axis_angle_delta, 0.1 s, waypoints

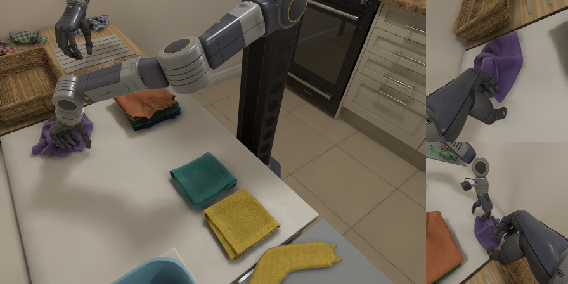R 491 -210 993, 3 19 -98, 81 57 14, 31, tips 15 24 124, 21 70 125, 4 70 125, -12 70 121, -28 72 109. L 614 -29 808, -7 12 -99, -46 88 14, 40, tips 15 -20 124, 21 -75 125, 4 -74 125, -13 -75 122, -27 -77 109. Base. Camera 622 696 1415, -40 -58 -71, -82 57 0

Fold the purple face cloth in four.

right position: 0.1 0.0 0.0; thumb: 0.0 0.0 0.0; index: 0.0 0.1 0.0; middle: 0.0 0.0 0.0; ring: 0.0 0.0 0.1; little: 0.0 0.0 0.0
left position: 0.0 0.0 -0.7; rotation: -0.15 -0.76 0.63 0.6; gripper: 4.0; thumb: 0.0 0.0 0.0; index: 0.0 0.0 0.0; middle: 0.0 0.0 0.0; ring: 0.0 0.0 0.0; little: 0.0 0.0 0.0
base: 0.1 -0.1 0.0
